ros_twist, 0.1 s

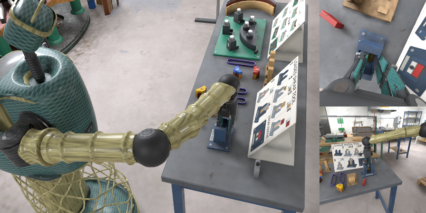R 726 259 103, 0 0 -100, 100 5 0, 31. Camera 878 -756 1230, -29 65 -70, 94 34 -8

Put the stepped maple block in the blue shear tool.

twist: {linear: {x: -0.001, y: 0.004, z: 0.053}, angular: {x: 0.00, y: 0.00, z: 0.00}}
gripper: {position: 0.031}
